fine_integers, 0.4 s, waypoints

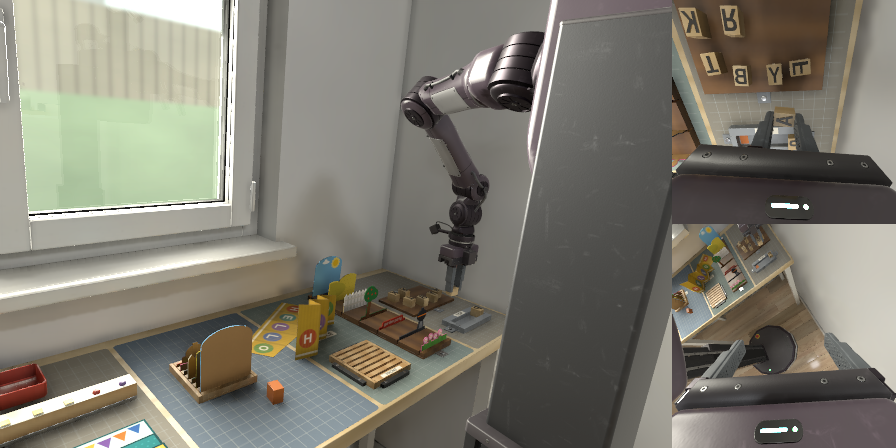R 373 -113 470, 0 54 -84, 93 -31 -19, 110. L 377 517 68, 0 0 -100, 100 0 0, 27. Base. Camera -612 -185 486, 60 76 -23, 79 -60 9
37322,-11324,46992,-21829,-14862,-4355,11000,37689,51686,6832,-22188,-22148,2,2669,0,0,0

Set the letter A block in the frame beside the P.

37313,-11319,47002,-21831,-14859,-4348,11000,37665,47756,6826,-29036,-11859,58,1569,4,9,0
